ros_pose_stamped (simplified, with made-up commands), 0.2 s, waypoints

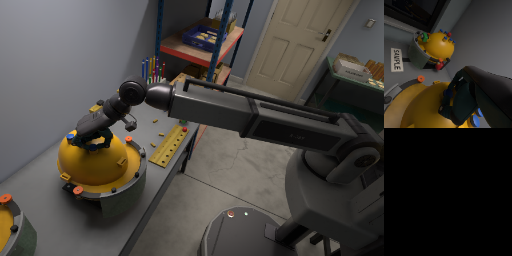R 755 343 268, 4 3 -100, 76 65 5, 1, tips 18 32 104, 18 64 105, 7 33 70, -8 28 64, -17 31 56. Base. Camera 395 671 782, 18 -74 -65, -91 -38 18
pose: {position: {x: 0.7550, y: 0.3427, z: 0.2684}, orientation: {x: 0.416, y: 0.909, z: 0.020, w: 0.012}}
gripper: {position: 0.0013}
thumb: {thumb_x: 0.0180, thumb_y: 0.0318, thumb_z: 0.1036}
index: {index_x: 0.0183, index_y: 0.0636, index_z: 0.1053}
middle: {middle_x: 0.0067, middle_y: 0.0325, middle_z: 0.0701}
ring: {ring_x: -0.0080, ring_y: 0.0285, ring_z: 0.0644}
little: {little_x: -0.0168, little_y: 0.0312, little_z: 0.0563}
base: {forward: 0.0000, left: 0.0000, turn_left: 0.000}

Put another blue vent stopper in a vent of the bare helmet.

pose: {position: {x: 0.7549, y: 0.3429, z: 0.2686}, orientation: {x: 0.416, y: 0.909, z: 0.020, w: 0.012}}
gripper: {position: 0.0000}
thumb: {thumb_x: 0.0170, thumb_y: 0.0338, thumb_z: 0.1026}
index: {index_x: 0.0183, index_y: 0.0606, index_z: 0.1043}
middle: {middle_x: 0.0067, middle_y: 0.0317, middle_z: 0.0706}
ring: {ring_x: -0.0086, ring_y: 0.0289, ring_z: 0.0634}
little: {little_x: -0.0159, little_y: 0.0304, little_z: 0.0574}
base: {forward: -0.0003, left: -0.0004, turn_left: -0.001}
